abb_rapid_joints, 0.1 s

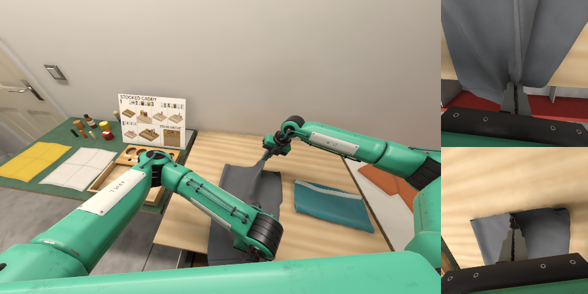R joints 71 55 -82 103 -94 70 62, 586 -252 271, 8 29 -95, -27 -92 -30, 2. L joints 67 -6 -104 119 65 -94 -73, 229 -105 221, 2 5 -100, -35 -94 -5, 4. Torso joints 676. Base. Camera 136 -7 819, 70 -4 -71, -6 -100 0
T_ROB_R: MoveAbsJ [70.9,55.3,-81.8,102.9,-94.0,69.7,61.8], vmax, fine, tool0;
T_ROB_R: g_MoveTo 2.3;
T_ROB_L: MoveAbsJ [67.3,-5.8,-104.1,119.5,65.2,-94.5,-72.6], vmax, fine, tool0;
T_ROB_L: g_MoveTo 3.8;
Set_torso [676.2];
Set_base [0.0,0.0,0.0];

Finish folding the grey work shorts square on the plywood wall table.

T_ROB_R: MoveAbsJ [65.6,60.0,-81.0,101.5,-92.0,62.5,54.9], vmax, fine, tool0;
T_ROB_R: g_MoveTo 3.1;
T_ROB_L: MoveAbsJ [66.3,-9.3,-105.8,115.2,65.1,-94.7,-73.6], vmax, fine, tool0;
T_ROB_L: g_MoveTo 3.9;
Set_base [0.1,0.1,0.0];
